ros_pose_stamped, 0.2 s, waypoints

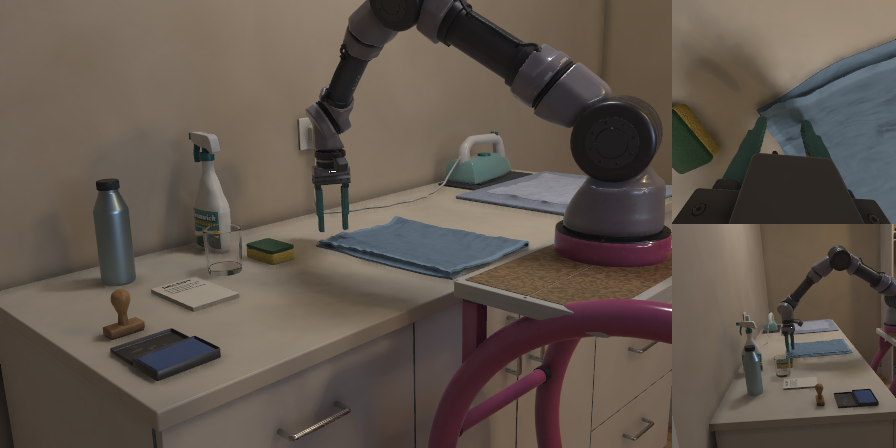R 864 -61 49, -1 0 -100, -52 -85 1, 44. Camera -317 1015 456, 71 -66 -25, -68 -73 -4
pose: {position: {x: 0.8639, y: -0.0615, z: 0.0487}, orientation: {x: 0.963, y: -0.269, z: -0.003, w: 0.003}}
gripper: {position: 0.0436}

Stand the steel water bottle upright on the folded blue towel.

pose: {position: {x: 0.8643, y: -0.0611, z: 0.0602}, orientation: {x: 0.963, y: -0.269, z: -0.003, w: 0.003}}
gripper: {position: 0.0451}
